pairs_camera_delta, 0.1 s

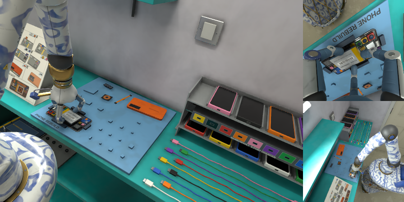R -333 49 782, -22 73 65, 0 -67 74, 49, tips 0 -34 136, 23 13 131, -30 20 137. Base. Camera 1375, 17 -80 -57

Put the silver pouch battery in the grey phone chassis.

position x=-1 y=+5 z=+4 rotation rx=+0.7 ry=+1.6 rz=-1.5 grip=-15 thumb thumb_x=+0 thumb_y=+3 thumb_z=-1 index index_x=+0 index_y=+0 index_z=+0 middle middle_x=+5 middle_y=-5 middle_z=-2 | base forward=+0 left=+0 turn_left=+0.0
